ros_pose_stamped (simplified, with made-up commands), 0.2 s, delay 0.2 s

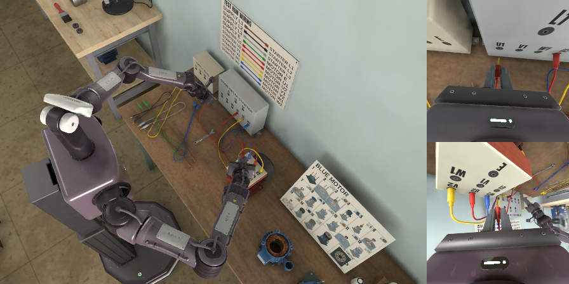R 609 -123 224, 51 64 -57, -78 63 0, 11. L 702 313 84, 52 6 -85, 13 -99 0, 11. Base. Camera 189 -616 1520, 23 43 -87, 87 -48 0
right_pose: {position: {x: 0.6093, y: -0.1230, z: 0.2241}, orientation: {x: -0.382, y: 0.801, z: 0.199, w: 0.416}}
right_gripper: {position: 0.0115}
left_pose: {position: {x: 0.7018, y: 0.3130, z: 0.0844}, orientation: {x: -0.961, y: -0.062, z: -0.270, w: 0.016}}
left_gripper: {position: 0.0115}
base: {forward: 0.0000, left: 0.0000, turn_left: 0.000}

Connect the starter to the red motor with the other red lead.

right_pose: {position: {x: 0.6087, y: -0.1227, z: 0.2027}, orientation: {x: -0.383, y: 0.799, z: 0.197, w: 0.419}}
right_gripper: {position: 0.0000}
left_pose: {position: {x: 0.7221, y: 0.3144, z: 0.0832}, orientation: {x: -0.961, y: -0.062, z: -0.270, w: 0.016}}
left_gripper: {position: 0.0002}
